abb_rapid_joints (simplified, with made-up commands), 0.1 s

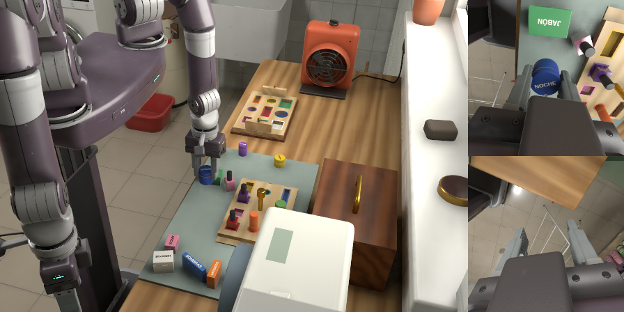R joints 58 33 21 113 0 13 -94, 234 -470 1062, 0 0 -100, 57 -82 0, 60. L joints -30 20 80 78 1 3 120, 279 60 942, 0 0 -100, 100 2 0, 40. Torso joints 922. Base. Camera 635 -853 1722, -23 77 -60, 95 30 1
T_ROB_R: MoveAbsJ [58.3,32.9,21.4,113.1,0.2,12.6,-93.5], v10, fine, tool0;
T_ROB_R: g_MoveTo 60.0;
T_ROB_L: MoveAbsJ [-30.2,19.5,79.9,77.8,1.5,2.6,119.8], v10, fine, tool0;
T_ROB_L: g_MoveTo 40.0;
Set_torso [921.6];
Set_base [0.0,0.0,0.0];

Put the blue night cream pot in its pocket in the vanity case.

T_ROB_R: MoveAbsJ [58.2,32.8,21.4,113.2,0.1,12.5,-93.4], v10, fine, tool0;
T_ROB_L: MoveAbsJ [-21.0,13.9,76.5,84.2,-0.4,5.7,112.6], v400, fine, tool0;
T_ROB_L: g_MoveTo 30.2;
Set_base [-0.1,0.0,0.0];
